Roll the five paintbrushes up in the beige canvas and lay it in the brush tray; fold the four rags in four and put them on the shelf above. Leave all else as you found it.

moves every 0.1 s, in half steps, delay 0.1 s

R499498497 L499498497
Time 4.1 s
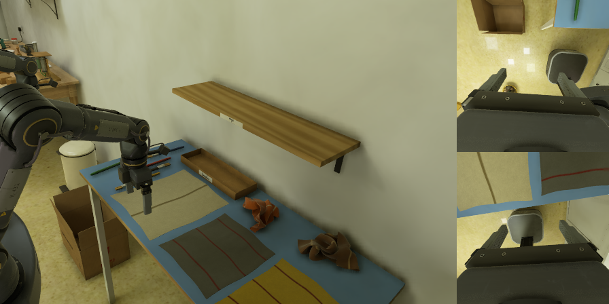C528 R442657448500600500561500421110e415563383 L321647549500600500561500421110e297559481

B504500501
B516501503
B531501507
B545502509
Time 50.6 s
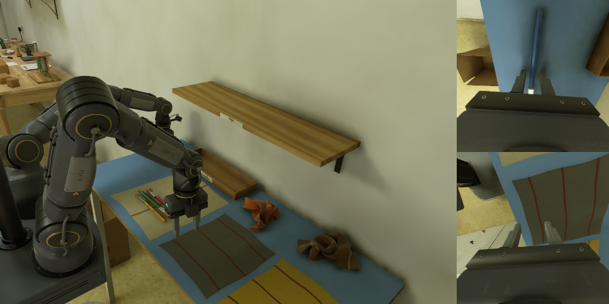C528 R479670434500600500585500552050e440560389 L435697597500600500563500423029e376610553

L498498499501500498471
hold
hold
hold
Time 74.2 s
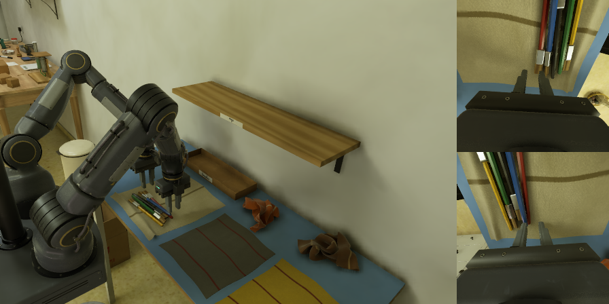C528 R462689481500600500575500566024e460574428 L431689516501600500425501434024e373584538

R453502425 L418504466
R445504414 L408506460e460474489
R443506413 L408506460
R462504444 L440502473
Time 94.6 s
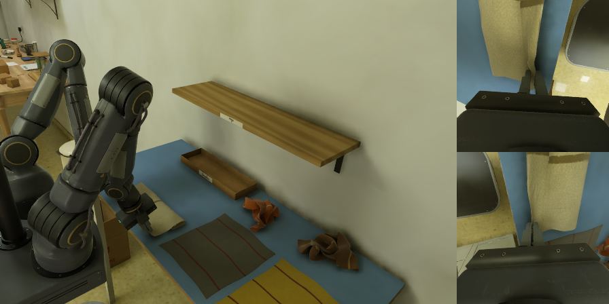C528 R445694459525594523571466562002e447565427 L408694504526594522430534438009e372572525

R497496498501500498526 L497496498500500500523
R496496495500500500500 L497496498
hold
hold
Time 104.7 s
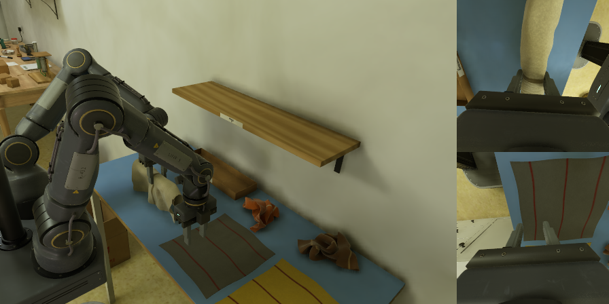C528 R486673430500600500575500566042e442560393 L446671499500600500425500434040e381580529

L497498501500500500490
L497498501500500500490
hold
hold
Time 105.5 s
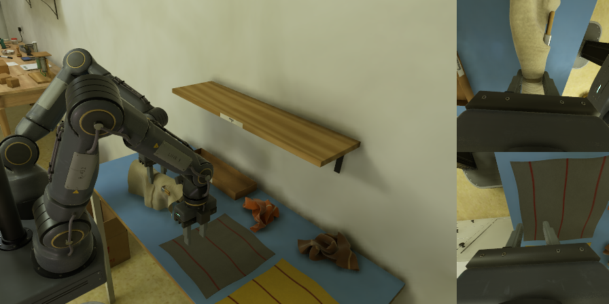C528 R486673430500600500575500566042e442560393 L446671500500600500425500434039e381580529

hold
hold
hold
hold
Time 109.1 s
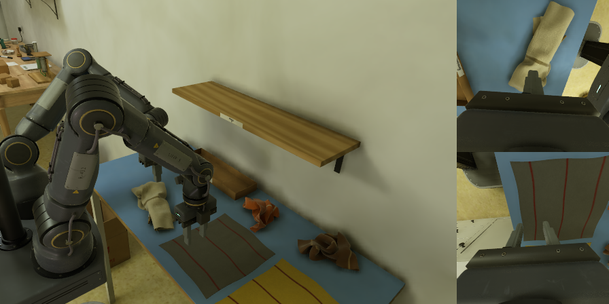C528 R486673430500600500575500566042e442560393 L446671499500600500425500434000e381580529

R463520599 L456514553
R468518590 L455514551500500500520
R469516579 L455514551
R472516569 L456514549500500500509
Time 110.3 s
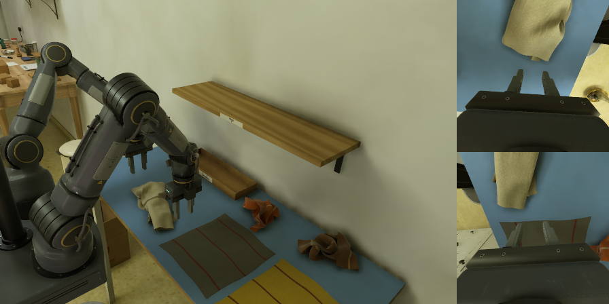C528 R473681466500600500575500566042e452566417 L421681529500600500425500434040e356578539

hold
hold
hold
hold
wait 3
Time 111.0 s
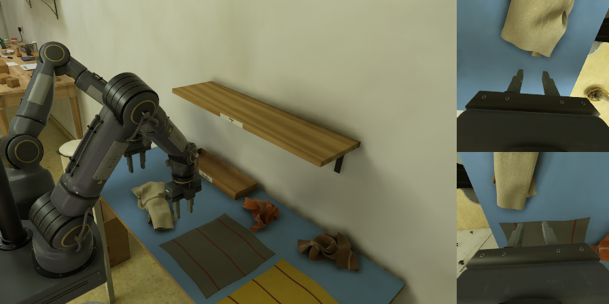C528 R473681467500600500575500566039e452565417 L419681532500600500425500434040e355578539

L501498498
hold
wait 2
R492510530
R486520558
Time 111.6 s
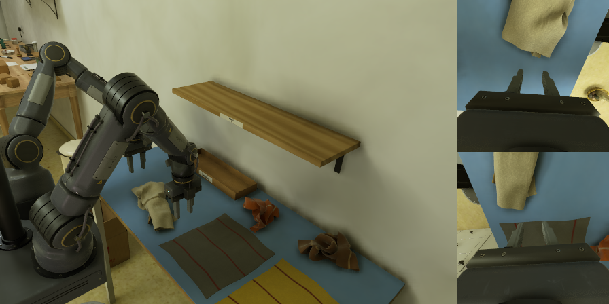C528 R473681467500600500575500566039e452565417 L420681531500600500425500434040e355578539

R482528568
R485528556
R486528541502500501500
R490530526
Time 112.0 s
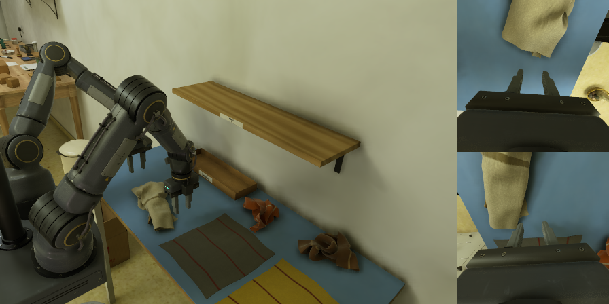C528 R470688481500600500575500566039e454570429 L420681532500600500425500434040e355578539

R492534514
R494536503
R494534499
R495526497
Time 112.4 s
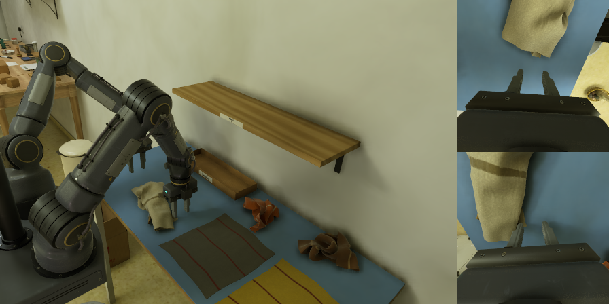C528 R468694483500600500575500566039e456574436 L420681532500600500425500434040e355578539

R497514498
hold
R503502502
R509502505e501506510
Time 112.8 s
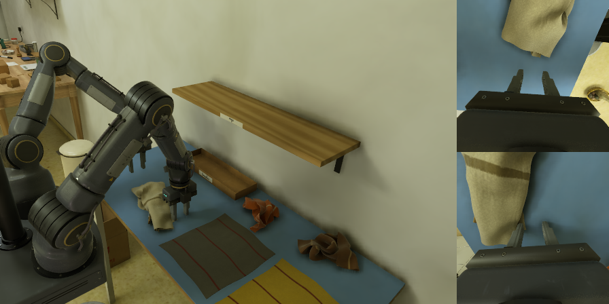C528 R468697483500600500575500566039e456576438 L420681531500600500425500434040e355578539

R517502510
R524502514
R530502517
R535502520
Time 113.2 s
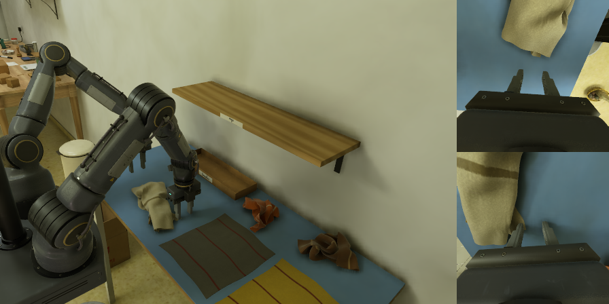C528 R471697485500600500575500566039e457577439 L420681532500600500425500434040e356578539

R537502521
R535502520
R531502518
R530502517
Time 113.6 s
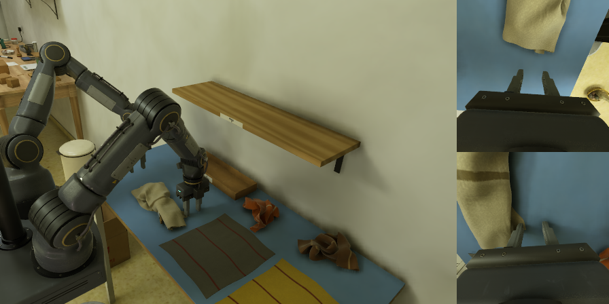C528 R479697490499600500575500566039e460581440 L420681532500600500425500434040e355578539

R521502512
R515502506
R506494501
R503486499
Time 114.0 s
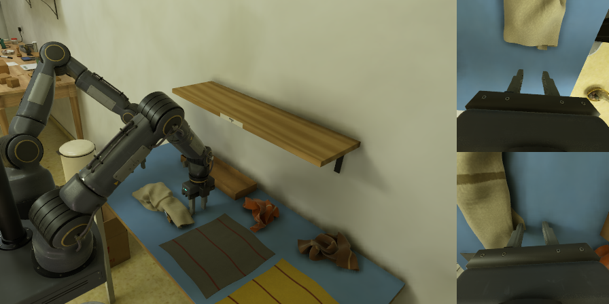C528 R483697493499600500575500566039e462583441 L420681532500600500425500434040e355578539

R499476497
R494474494
R480478487
R467484477
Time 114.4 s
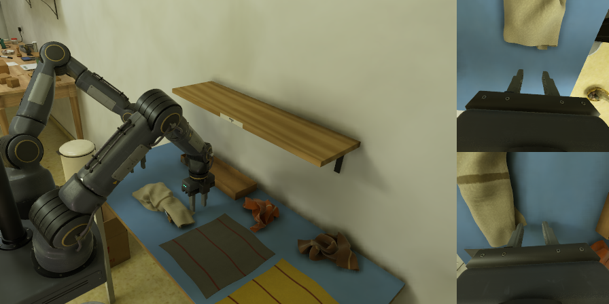C528 R483693492500600500575500566039e461581439 L420681532500600500425500434040e355578539

R464488475
R465492476
R477496485
hold
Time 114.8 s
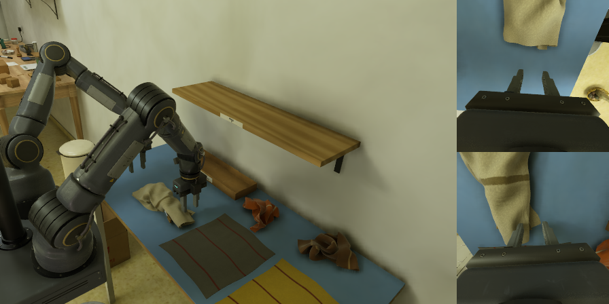C528 R475691487500600500575500566039e458576436 L420681532500600500425500434040e355578539

hold
R499500497
hold
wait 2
R503496504499500502489
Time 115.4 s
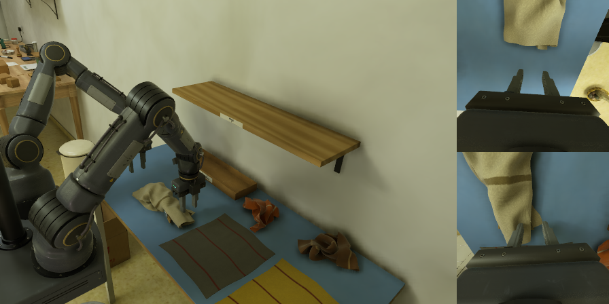C528 R475691487500600500575500566039e457576436 L420681532500600500425500434040e355578539

R507496508495500504477
R506496510495500504500
R504496509495498504478
R503496504497500505500
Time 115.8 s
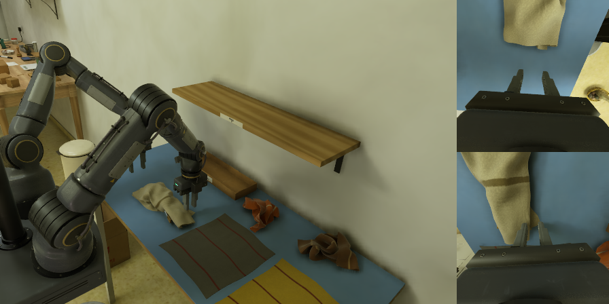C528 R476691489498600498575503566016e459577437 L420681532500600500425500434040e355578539

R502502501497500505500
R500514500
R498526499
R496532495
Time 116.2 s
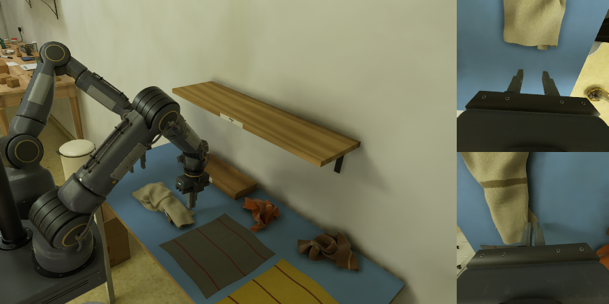C528 R477692490494600496575507566005e460579438 L420681531500600500425500434040e355578539

R496532495
R497520496
R499506497500500500507
hold
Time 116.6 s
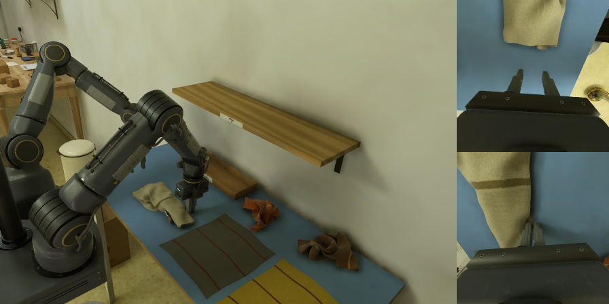C528 R476697489494600496575507566004e462582441 L420681532500600500425500434040e355578539

R497504496500500500514
R494504494
R493504492500500500507
R490504490
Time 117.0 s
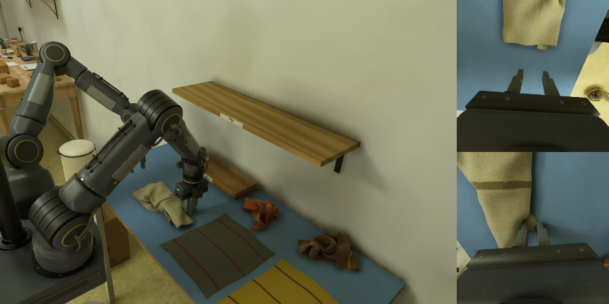C528 R476697489495600496575507566018e461582440 L420681531500600500425500434040e356578539

R490504490498500499507
R489504487
R490504490500500500507
R488504489
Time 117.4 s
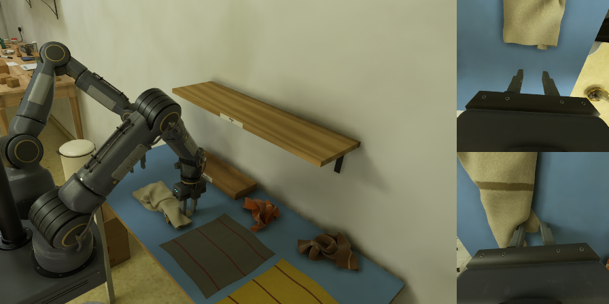C528 R474697488495600496575506566032e461581440 L420681532500600500425500434040e356578539

R491504491499500502507
R491502491497500501500
R495504493
hold
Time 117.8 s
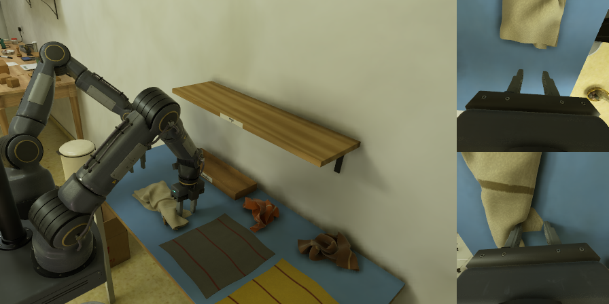C528 R473697486495600496575506566046e460580439 L420681532500600500425500434040e356578539

R497504494500500500497
R497504496501500498496
R497504496503500495508
R497506496506500494500
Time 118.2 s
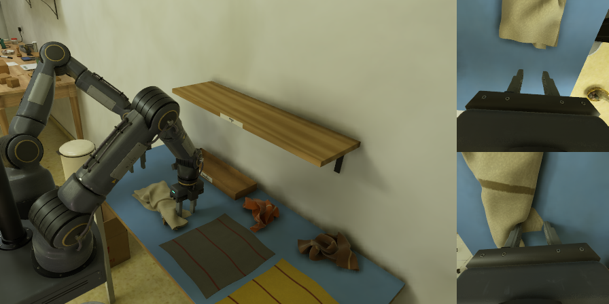C528 R473697486496600497575505566046e460579439 L420681532500600500425500434040e355578539

R499506497506500494500
R499506497
hold
hold
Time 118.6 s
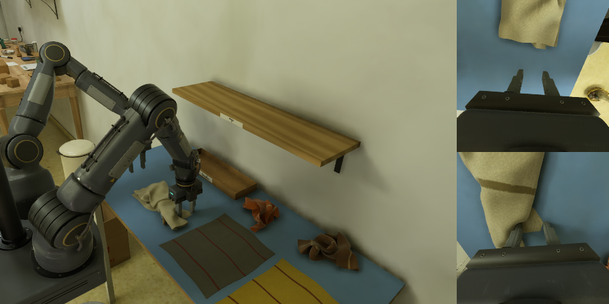C528 R473697486500600500575500566044e458578439 L419681531500600500425500434040e355578539

hold
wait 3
R499506497501500498492
hold
hold
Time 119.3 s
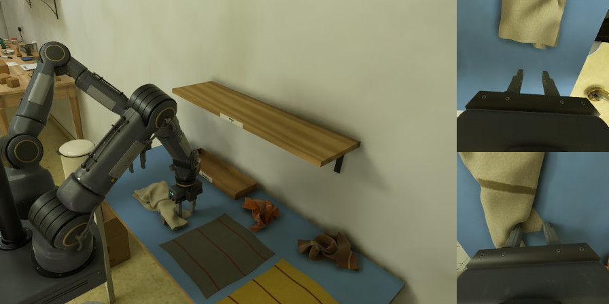C528 R473697486500600500575500566044e458578439 L420681532500600500425500434040e356578539

hold
R501506498500500500494
hold
R501506498501500498493
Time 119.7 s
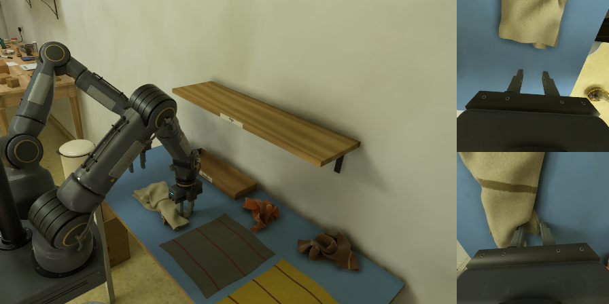C528 R473697486499600499575501566030e458578439 L420681532500600500425500434040e356578539

hold
R499506497500500500493
hold
R500506500503500499494
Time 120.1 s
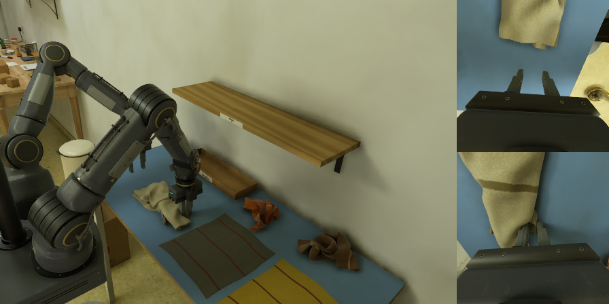C528 R473697486500600499575501566017e458578439 L419681532500600500425500434040e356578539

hold
R501504498501500498495
hold
hold
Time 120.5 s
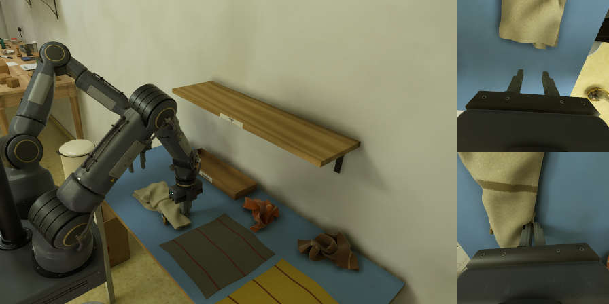C528 R473697486500600500575500566006e458578439 L420681532500600500425500434040e356578539

hold
hold
hold
hold
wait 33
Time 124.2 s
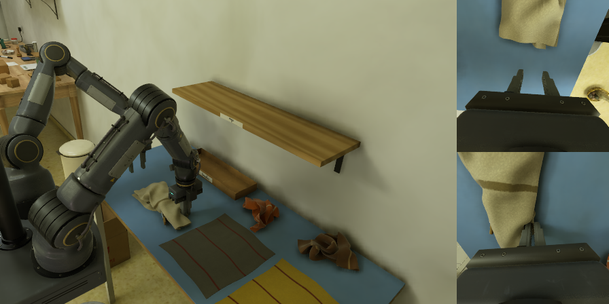C528 R473697486500600500575500566006e458578439 L420681532500600500425500434040e356578539

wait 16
R508496502504500497500
R515488506506500494500
R518482508507500492495
R517478510507500492500
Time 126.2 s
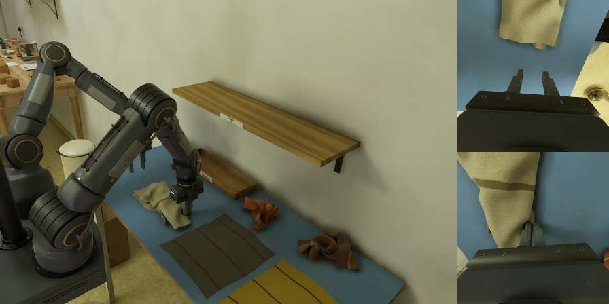C528 R474697487502600502575497566005e458577438 L420681532500600500425500434040e355578539

R517478510507500492500
R516478509507500492500
R517478507507500492500
R517478507507500492500
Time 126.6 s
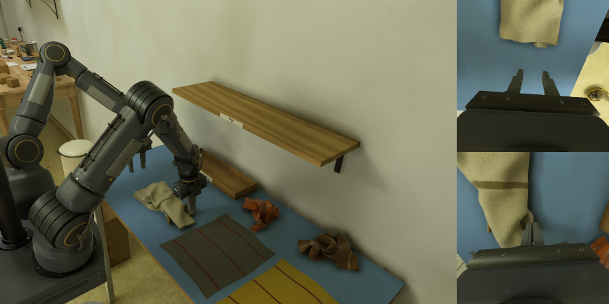C528 R478692489507600506575490566002e456575437 L420681532500600500425500434040e355578539

R518476508507500492500
R518474508507500492500
R519476506506500494500
R519476506506500494500
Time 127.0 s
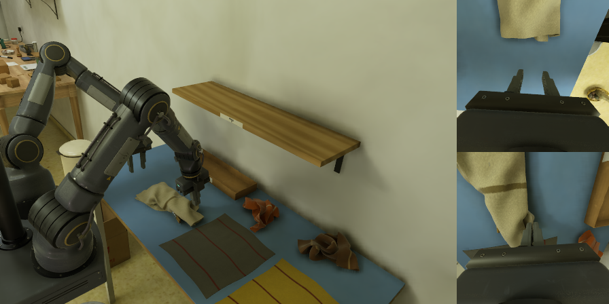C528 R482687491513599511574483565002e455573434 L420681532500600500425500434040e355578539

R519474506507500492500
R518472508508500493500
R518474505507500492500
R518474505507500492500
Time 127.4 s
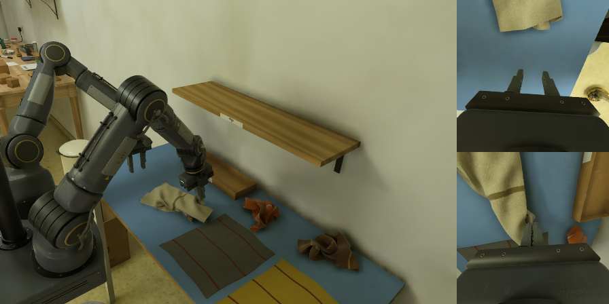C528 R486682493517597516573477564002e453571432 L420681532500600500425500434040e355578539

R516474504507500492500
R515472502507500492500
R515470502507500492500
R513472501506500494500
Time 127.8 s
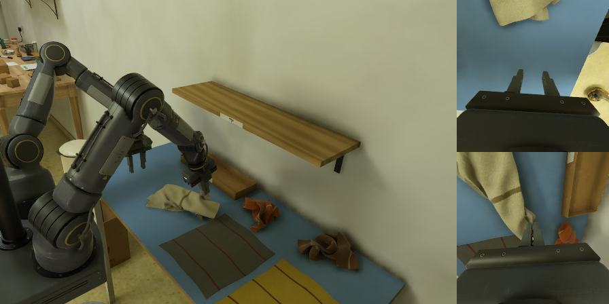C528 R490677494523595520571470563002e452569429 L420681532500600500425500434040e355578539

R513472501506500494500
R514472499506500494500
R513472498506500494500
R513470498506500494500
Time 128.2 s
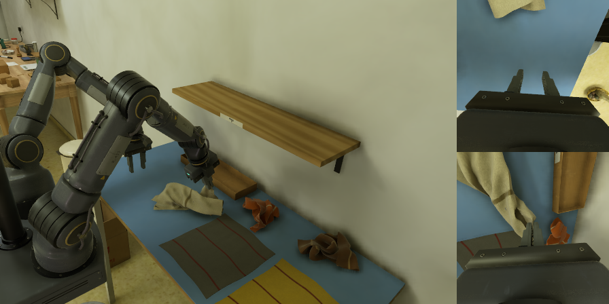C528 R493671494527593524570464562002e450567426 L420681532500600500425500434040e355578539

R511470497506500494500
R511470497506500494500
R511468497506500494500
R509470496503500495500
